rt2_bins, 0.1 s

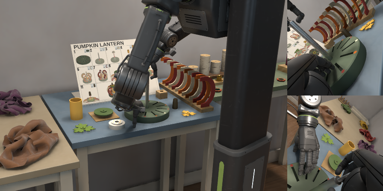R 405 -5 962, -1 0 -100, 35 94 0, 15, tips 14 20 91, 15 59 92, 5 37 65, -8 34 55, -18 33 50. L 349 92 826, 15 -26 -95, -48 83 -30, 81, tips 13 11 103, 18 -90 104, 3 -90 105, -11 -90 102, -24 -88 86. Base. Camera -771 1034 1472, 71 -61 -35, -65 -76 1

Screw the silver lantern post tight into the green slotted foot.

0 128 128 128 128 128 128 205 128 128 128 128 128 128 128 128 127 128 128 128 128 128 128 127 130 135 128 128 128 0 128 128 128 128 128 128 128 128 128 128 128 128 128 128 128 128 128 128
